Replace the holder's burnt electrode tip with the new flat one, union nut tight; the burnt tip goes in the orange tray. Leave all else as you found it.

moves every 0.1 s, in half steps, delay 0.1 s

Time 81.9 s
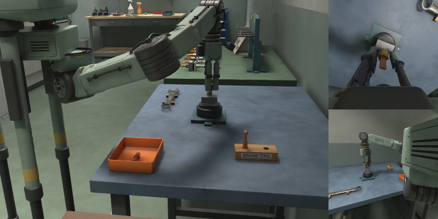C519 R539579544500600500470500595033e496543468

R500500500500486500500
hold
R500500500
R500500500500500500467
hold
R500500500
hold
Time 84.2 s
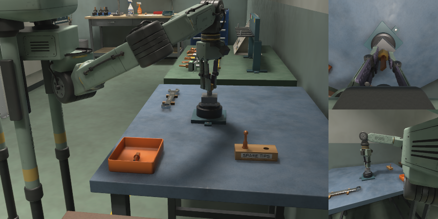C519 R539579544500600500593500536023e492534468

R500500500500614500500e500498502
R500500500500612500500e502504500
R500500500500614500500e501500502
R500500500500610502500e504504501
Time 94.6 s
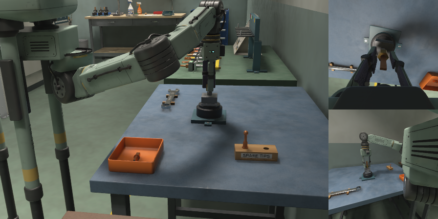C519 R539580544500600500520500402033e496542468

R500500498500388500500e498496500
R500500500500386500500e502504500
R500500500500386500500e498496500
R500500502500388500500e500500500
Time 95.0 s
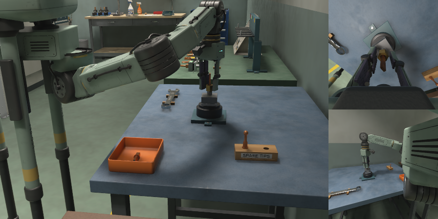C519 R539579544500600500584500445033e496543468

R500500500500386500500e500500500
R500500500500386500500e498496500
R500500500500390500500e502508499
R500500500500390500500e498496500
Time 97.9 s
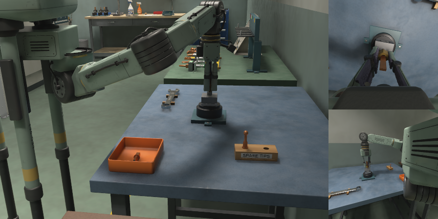C519 R539580544500600500518500598023e492535468

R500500500500616500500
R500500500500616500500e500502498
R500500500500614500500
R500500500500612500500e504508499
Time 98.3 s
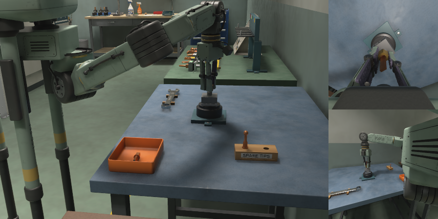C519 R539580544500600500583500555023e492534468

R500500500500614500500
R500500500500614500500e504508501
R500500500500612500500
R500500500500614500500e500498502
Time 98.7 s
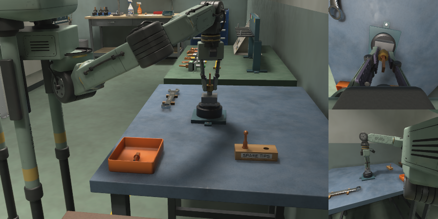C519 R539580544500600500598500478023e492534468

R500500500500612500500e498494501
R500500500500612500500e502502500
R500500500500616500500e500496502
R500500500500616500500e502502500
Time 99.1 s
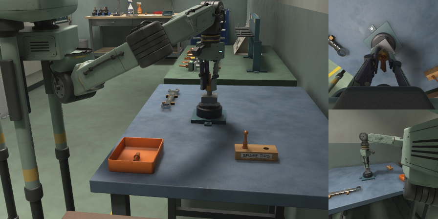C519 R539580544500600500553500415023e492534468

R500500500500614500500e500500500
R500500500500614500500e502504500
R500500500500614500500e500498502
R500500500500616500500e502502500
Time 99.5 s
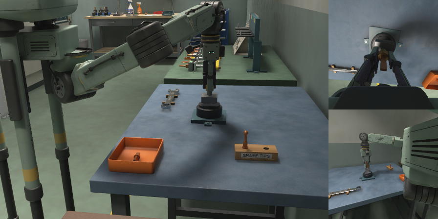C519 R539580544500600500476500403023e492534468

R500500500500612500500e500498500
R500500500500596500500
R500500500500582500500e504506501
R500500500500574500500
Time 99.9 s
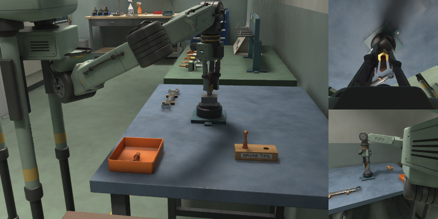C519 R539580544500600500417500444023e492533468

R500500500500568500500
R500500500500544500500
hold
hold
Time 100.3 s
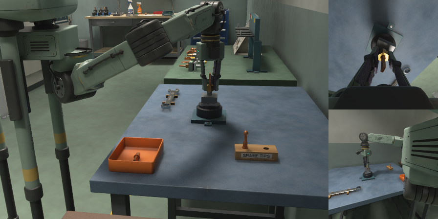C519 R539580544500600500402500478023e491532468

R500500500500500500500
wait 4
R500500500500500500513
hold
hold
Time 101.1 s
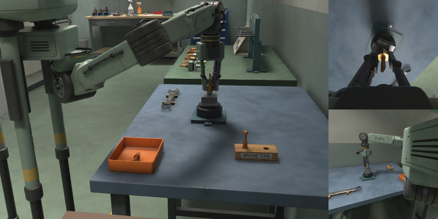C519 R539580544500600500402500478028e491532468

hold
hold
R500490500
R500476500
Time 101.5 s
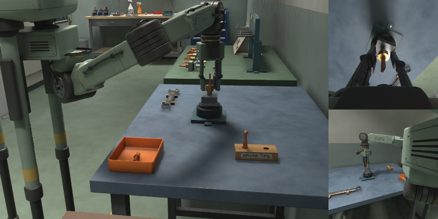C519 R539579544500600500402500478036e491532468

R500458500
R500444500
R500438500
R500438502500498500508
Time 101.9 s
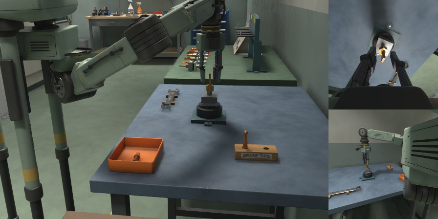C519 R539569544500600500402500478036e490529470

R490456514500480500500e502482517
R480474532500454500500e512496519
R469498552500426500500e527514525
R461518565500408502500e538530528
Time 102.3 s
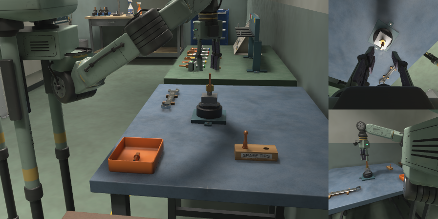C519 R535563549501600500413501451044e493528474

R458528572500398502500e545538534
R456530572500396500500e546540538
R455530573500396500500e545540544
R456530572500396500500e541538549
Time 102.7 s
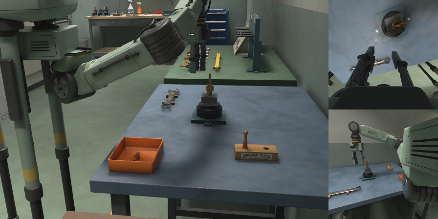C519 R526569564500600500468500405044e502535482

R456530572500396500500e539536553
R456530572502396500500e526512552
R458530572502398500500e524506555
R456530572500396500500e528520562
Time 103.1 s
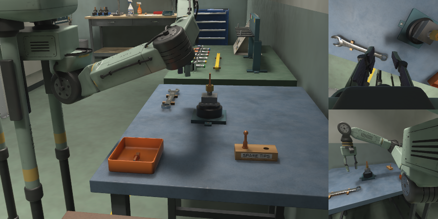C519 R517575579500600500540500408044e508539493

R456530572500396500500e522512563
R456532572500396500500e516504562
R459538566502402500500e518518560
R465546559502414500500e522536555
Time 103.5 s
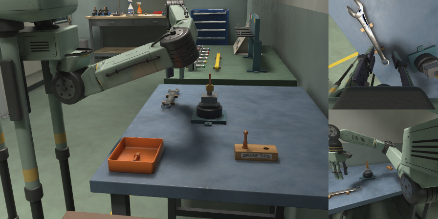C519 R509581593500600500590500457044e512542506

R478550540502442500500e516536537
R487542519500470500500
R495526503500490500500
R500510500
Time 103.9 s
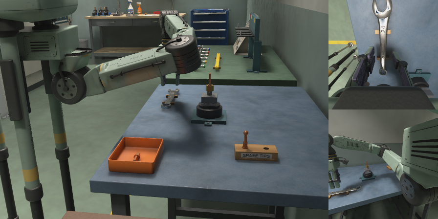C519 R505590599500600499599500485044e515548511

hold
hold
R500514500
R500530500502500500500
R500548500
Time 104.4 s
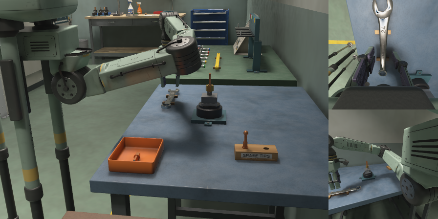C519 R505592599500600500599500484044e515550511

R502556500
R500550500
R500540500e502516499
R500524500e500506498
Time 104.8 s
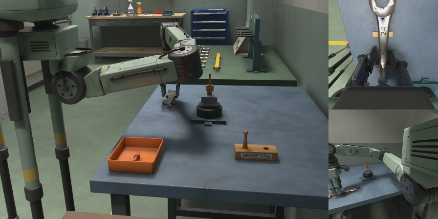C519 R505602599500600500599500485044e516555510

R500514500e500502498
hold
hold
hold
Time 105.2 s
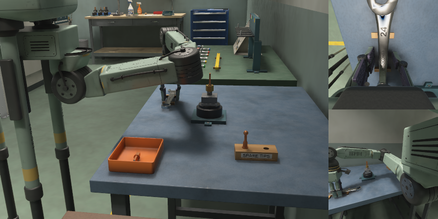C519 R505605599500600501599500484044e516556510

R500500500500500500460
R500500500500500500460
R500500500500500500460
R500500500500500500461
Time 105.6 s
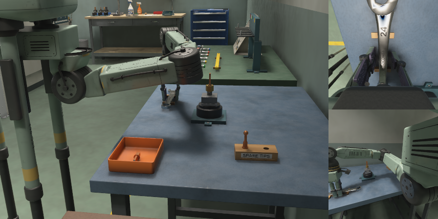C519 R505605599500600501599500484031e516556510

hold
hold
hold
hold
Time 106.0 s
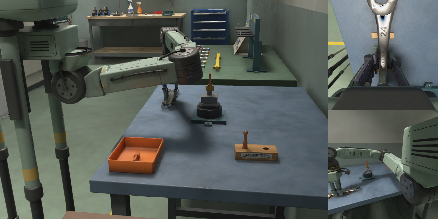C519 R505605599500600501599500484023e516556510

hold
hold
R500486500
R500470498
R497446489500504500500
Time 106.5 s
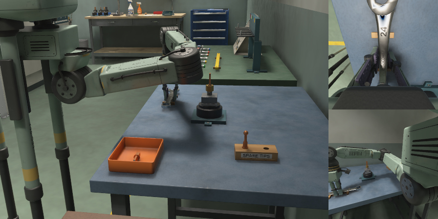C519 R506603599500600500599500484022e516555510

R490430473500508500500
R483434444500516500500e484464449
R475446416500524500500e476468420
R471458400500528502500e469478406
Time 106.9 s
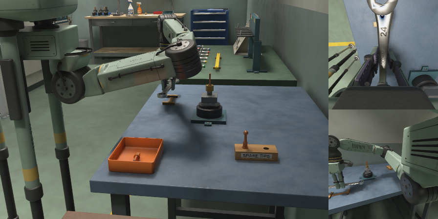C519 R502590588500600501597500474022e513548500

R470460396500530502500e461476400
R474466395498530501500e444458394
R482472390498532501500e433460389
R489478386498534501500e429484388
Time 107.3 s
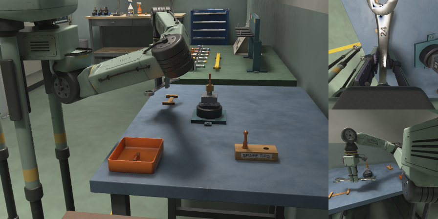C519 R497583567500600500589500454022e502542478

R495482387500534502500e428506392
R503488386500536502500e420512398
R510492385500538502500e396492396
R516496384500542502500e389492407
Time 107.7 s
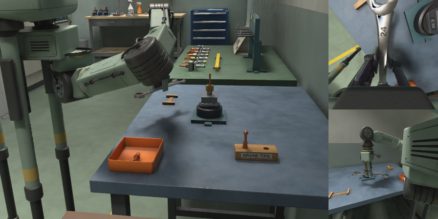C519 R497581544500600501575501433022e485542457

R521498388498544500500e396504421
R531498400498546500500e411504441
R537498425498542500500e424476467
R539498466498528500500e463466493
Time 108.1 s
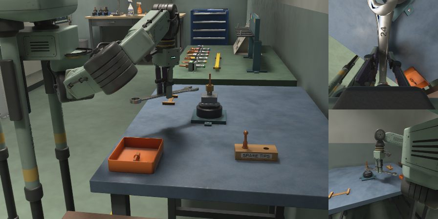C519 R503581524499600501551501414022e466541444

R535498500e502474511
R521500515e518490513
Re507496506
hold
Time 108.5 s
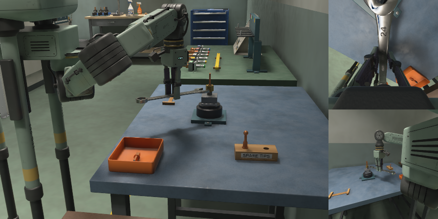C519 R508581524500600500546500411022e467538446

hold
R500498500
R504498501
R507496504
R511496507500498500500
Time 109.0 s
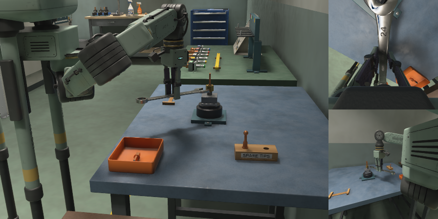C519 R508581524500600500546500411022e467538446

R510498509
R508498508
R508498508
R508498508
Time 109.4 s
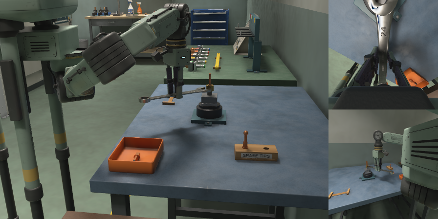C519 R510581526500600500547500412022e470537447

R510498509
R509498506
R509498506
R508498508
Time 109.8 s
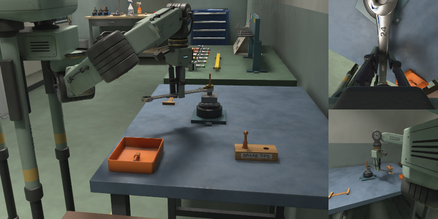C519 R512580527500600500547500412022e472537449

R508498508
R508498508
R506498508
R505498505
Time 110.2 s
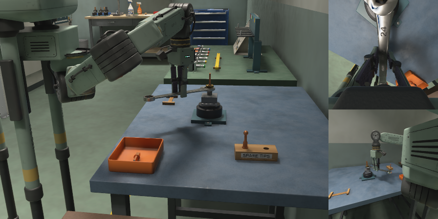C519 R514580529500600500547500412022e474537450

hold
hold
hold
R497498503500504500500
R496498507500508500500
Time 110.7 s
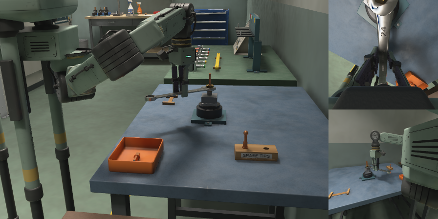C519 R514580529500600500547500412022e474537450

R493498513500514500500
R492498515500516500500
R491498518500520500500
R491500518500520500500
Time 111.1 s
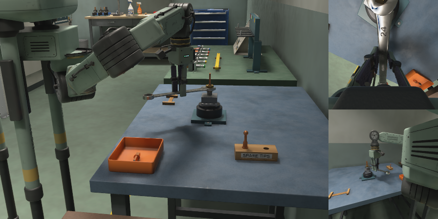C519 R513580532500600500538500408022e474534452

R493500519500520500500
R493500519500518500500e510496509
R493498519502520500500e515504508
R495498519502520500500e517506508
